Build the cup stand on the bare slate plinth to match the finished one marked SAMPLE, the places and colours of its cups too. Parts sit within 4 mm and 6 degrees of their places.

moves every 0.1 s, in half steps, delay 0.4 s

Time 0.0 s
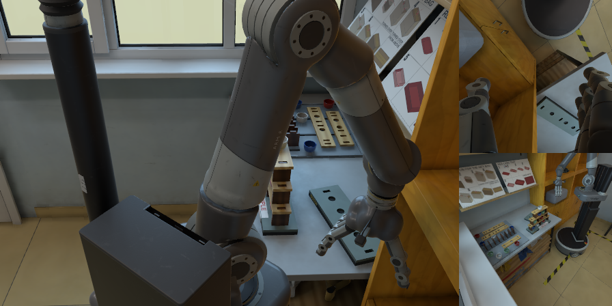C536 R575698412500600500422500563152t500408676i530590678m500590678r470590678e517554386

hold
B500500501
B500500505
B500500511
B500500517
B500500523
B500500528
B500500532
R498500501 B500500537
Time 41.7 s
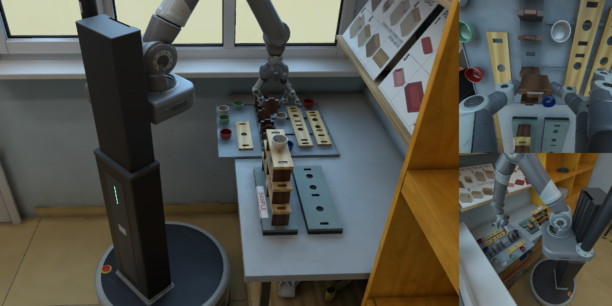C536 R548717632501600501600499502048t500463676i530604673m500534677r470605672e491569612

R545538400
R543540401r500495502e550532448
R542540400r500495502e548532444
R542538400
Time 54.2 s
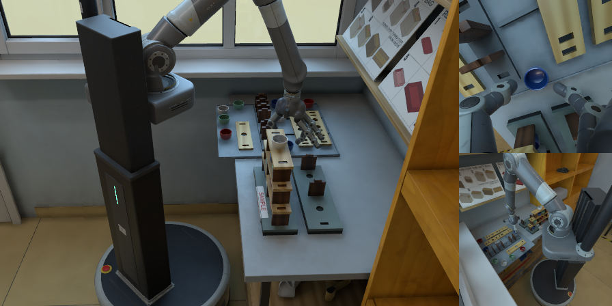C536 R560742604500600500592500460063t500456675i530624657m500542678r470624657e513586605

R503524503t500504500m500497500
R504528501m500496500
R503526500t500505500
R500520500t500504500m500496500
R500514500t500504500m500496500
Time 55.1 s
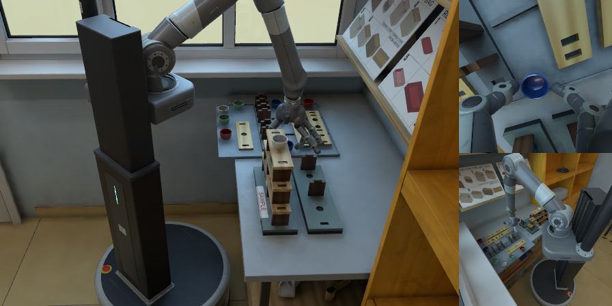C536 R561749604500600500592500460054t500461676i530624657m500538678r470624657e517591606

Rt500504500m500496500
Rt500501500m500499500
Rt500504499i500498502m500493498r500497503
R500500500498500499500t500507498i500495504m500488497r500493506
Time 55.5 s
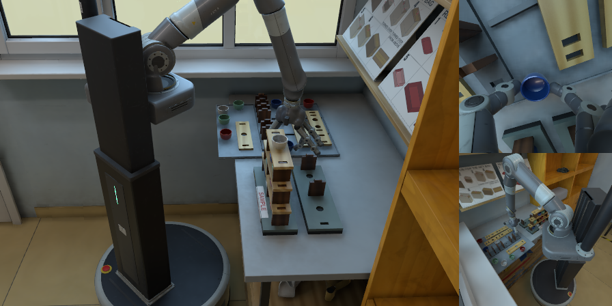C536 R561750604500600500592500460045t500464676i530624657m500533678r470624657e518592605

Rt500509498i500493506m500486496
R499500502t500510498i500492506m500486497r500492506
Ri500492506r500492506
Ri500492506m500486497r500492506
Ri500492505r500492505
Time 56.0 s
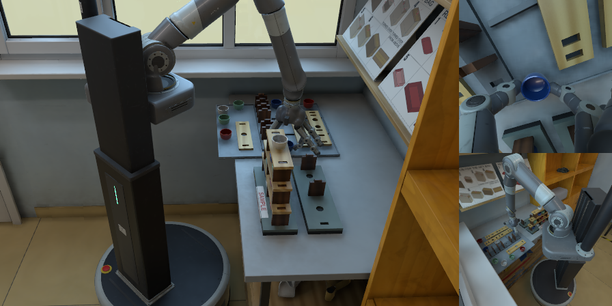C536 R561750604500600500592499460042t500466675i530621659m500531677r470620661e517592606

R500496500i500492505r500492505
R501480496i500492505r500492505
R504460488i500492504r500492505
R511440470500496500500i500493504r500493504
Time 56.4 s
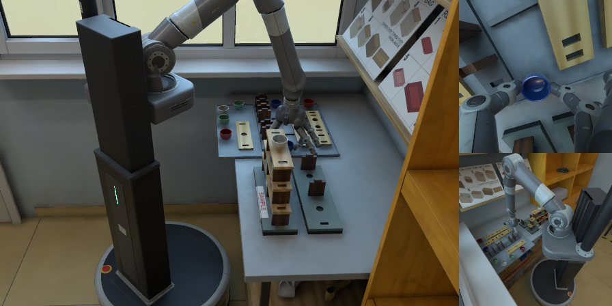C536 R561750604500600499592499460041t500467675i530612666m500531678r470611668e517592606

R516428451500494500500i500493504r500496502
R522430428502494501500
R527438412500492503500i500494503r500499500
R532446403499490502500i500496502r500498501
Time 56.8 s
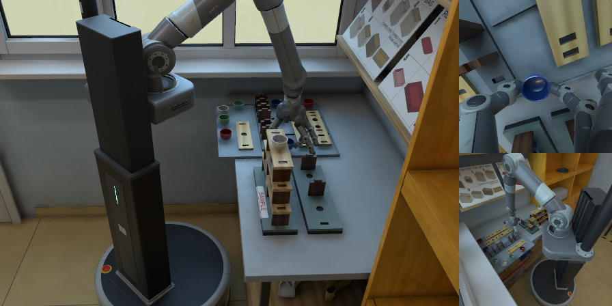C536 R562743602501600500592499461041t500467676i530603672m500531678r470602673e513586604

R535456399500488500500
R530476406500490500500r500497501
R528496414499492502500
R521522432499494502500
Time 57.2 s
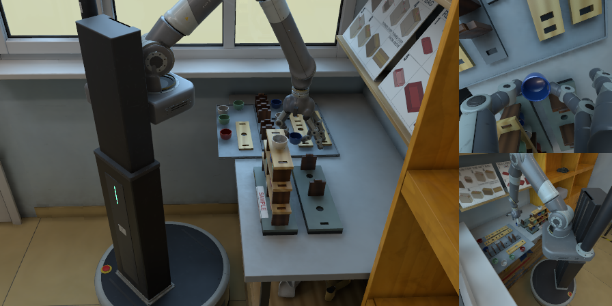C536 R567729585500600500594500467041t500467676i530596675m500531678r470599675e509579593

R516542448500494500500
R511562468
R508574481498498499500
R502566491
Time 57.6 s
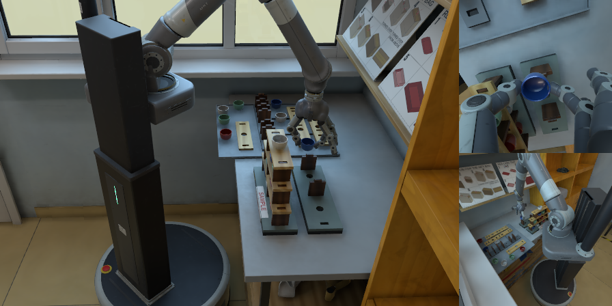C536 R574725565500600500597500474041t500467676i530595676m500531678r470595676e512582582

R501546498
R499524502
hold
hold
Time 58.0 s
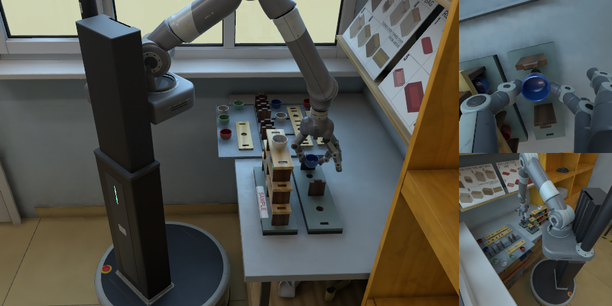C536 R576739558499600500597501477041t500467676i530594676m500531678r470595676e520592577

hold
hold
R497504500500500497500
R497508500499500494500
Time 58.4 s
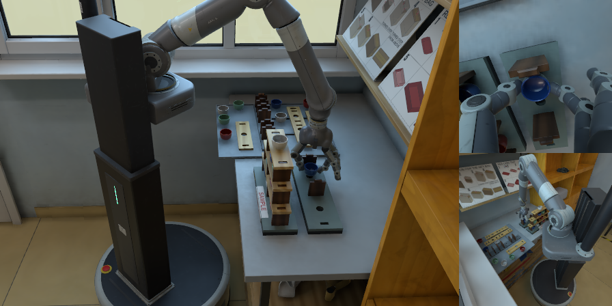C536 R576744558500600500597500477041t500467676i530594676m500531678r470595676e522594577

R497510500
R500510500
R500510500
R500510500
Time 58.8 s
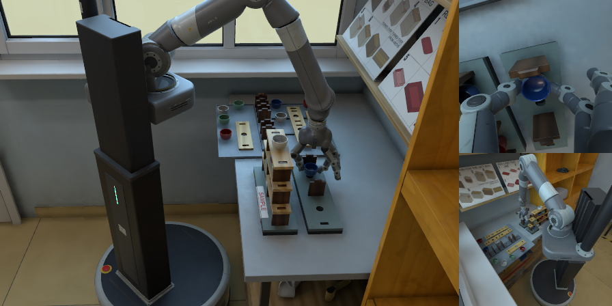C536 R576745559502600499597498477041t500467676i530594676m500531678r470595676e521594577

hold
R500502500
hold
hold
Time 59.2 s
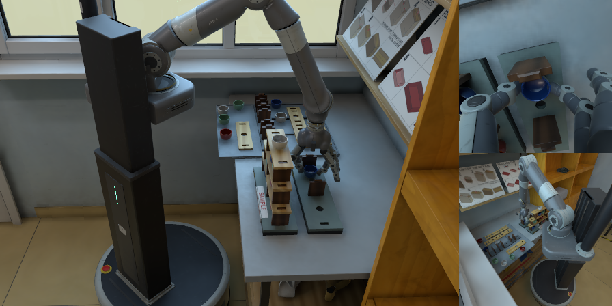C536 R576747559502600499597497477041t500467676i530594676m500531678r470595676e522595576

Rt500505499m500491498
R500500500t500501500m500498500
Rt500499500m500501500
Rt500497500m500502500
Rt500496500m500503500
R500496500t500494500i500506497m500506500r500505497
R499478502t500492500i500516491m500508500r500516491
R496458505i500517491r500517491
R491436518500498500500i500516490r500516490
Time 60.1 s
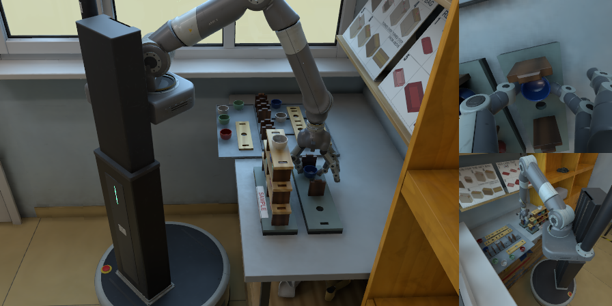C536 R576747559502600499597497477046t500464676i530594676m500534678r470595676e522595576

R484426536500496500500t500496500i500514490m500503500r500514490
R476428555500494500500t500496500i500513490m500504500r500512491
R468440575500492503500r500509493e451448535
R461458590500492503500
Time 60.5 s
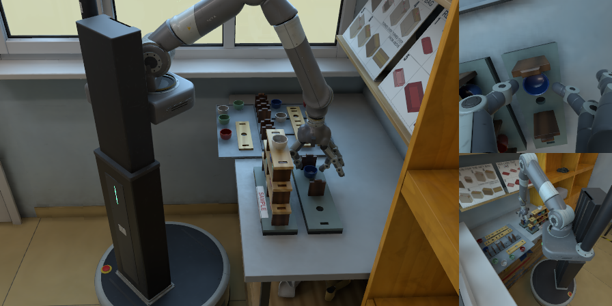C536 R575738560503600499597497477060t500457676i530611667m500541678r470612667e518589578

R457476601500490503500i500502498r500502498
R453490606500488503500r500501499
R453502606500488503500
R455510605500490503500
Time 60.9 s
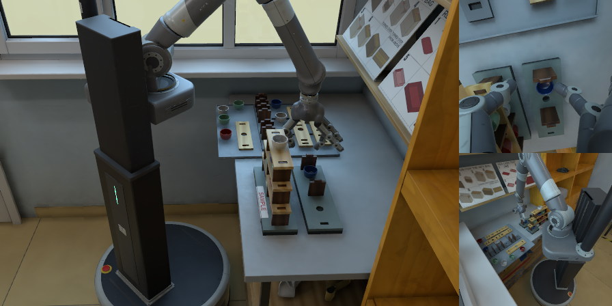C536 R568725576503600500598497482067t500454676i530623658m500544678r470624658e507577586

R455514607500490503500
R455518607502488501500
R455524605502488501500
R459526593502490501500
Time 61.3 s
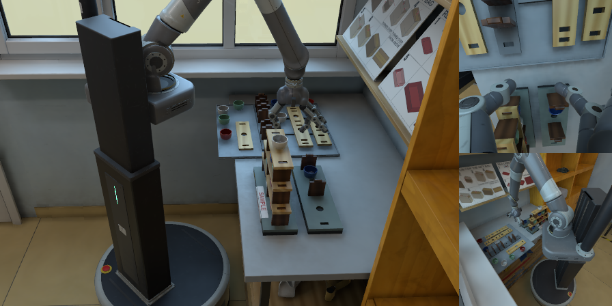C536 R558725600502600500600498491067t500454676i530624657m500544678r470624657e501573598

R463526581502492501500
R474522561500494500500
R482516542500496500500
R491508521
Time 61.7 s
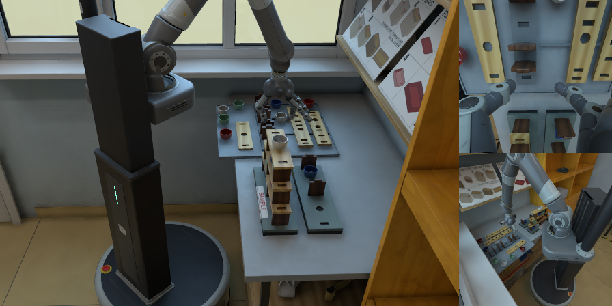C536 R548730622501600500600499499067t500454676i530624657m500544678r470624657e499575610

R498502506
hold
hold
R500514500502498501500
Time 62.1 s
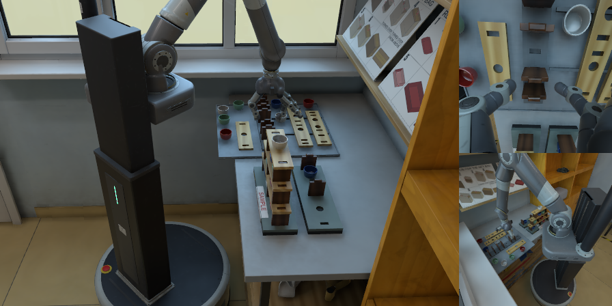C536 R543733632501600500600499503067t500454676i530624657m500544678r470624657e498577617

R502528501t500504500m500496500
R503534500t500505500m500495500
R502530501500498500500
R499522502t500505500m500495500
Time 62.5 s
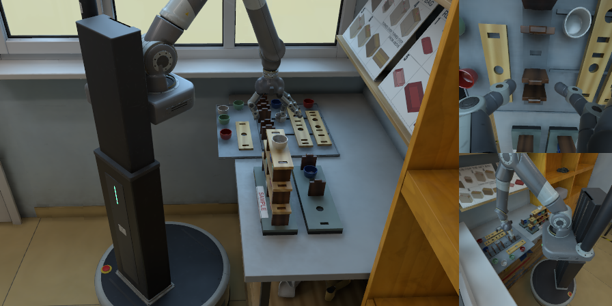C536 R543734632500600500600500503067t500454676i530624657m500544678r470624657e500578617

R500516500t500505500m500495500
R500508500500500500500t500505500m500495500
Rt500505500m500495500
Rt500499500m500495500
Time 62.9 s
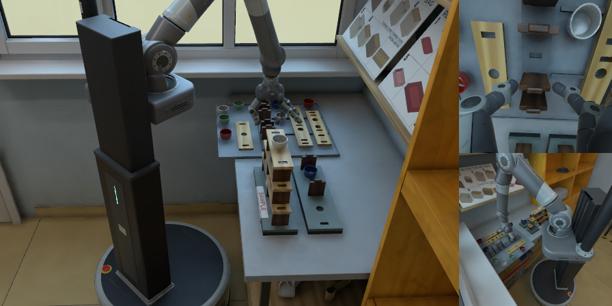C536 R543741633500600500600500504058t500458676i530624657m500540678r470624657e504582618

Rt500503500i500499501m500494499r500499501
Rt500509498i500495504m500485496r500495505
Rt500516496i500493506m500478493r500493506
R500496500t500517496i500492506m500477493r500493506
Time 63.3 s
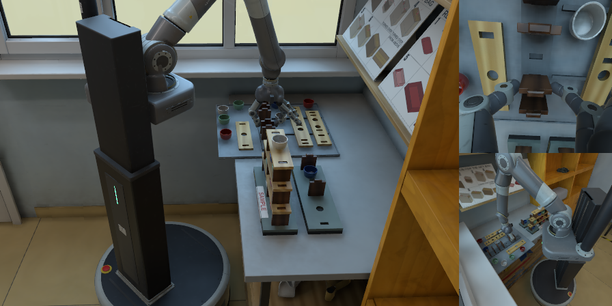C536 R543742633500600500600500504051t500461676i530624657m500536678r470624657e505583618

R501478498t500518495i500492506m500477493r500490507
R501454498t500517496i500492506r500493505
R503430493i500492505r500495504
R509416482i500492505
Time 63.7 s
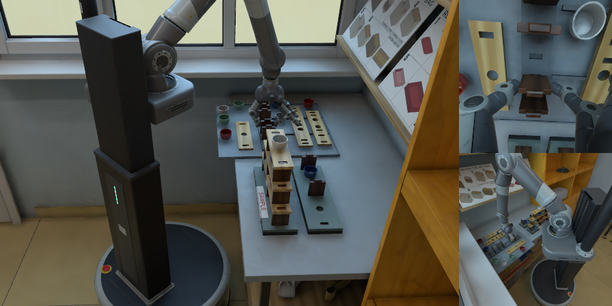C536 R543742633500600500600500504048t500462676i530618662m500534678r470617664e504583618

R520418462i500492505r500501499
R532428441i500492505
R545446418i500492504r500499501
R550462402i500491504r500496502
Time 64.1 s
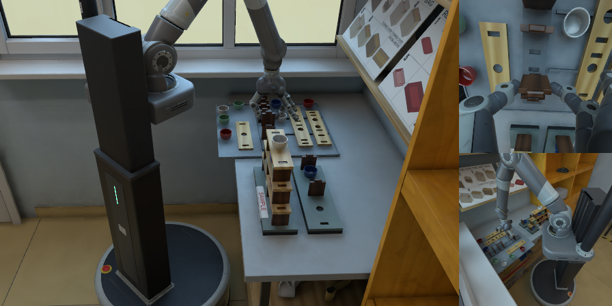C536 R545728631500600501600500504048t500463676i530609668m500534678r470608670e496574614

R552478393i500493504
R550488389r500498501
R547496387r500497502
R546500385500502500500r500496502
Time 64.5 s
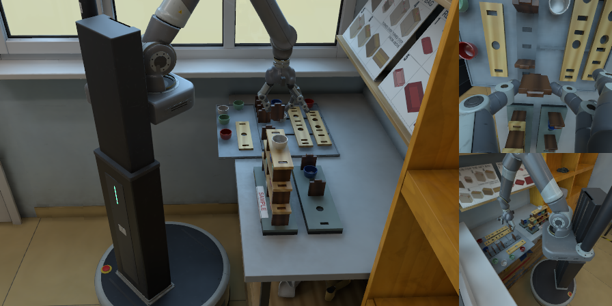C536 R554715614500600501600500504048t500463676i530599674m500534678r470607671e493568602

R541502385i500499500r500497502
R537502384
R533502383r500499500
R530500383r500500499
